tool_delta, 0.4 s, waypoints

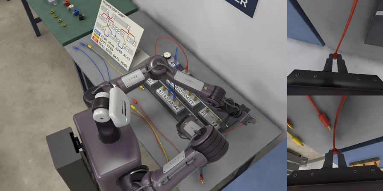R 208 1281 491, 12 85 -51, 97 0 24, 12. L 484 1249 757, 75 66 1, -28 31 91, 12. Base. Camera 1333, -3 80 59, 100 4 0

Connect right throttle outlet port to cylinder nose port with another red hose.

R500488470500525500488 L473525458500491449488 B500500500
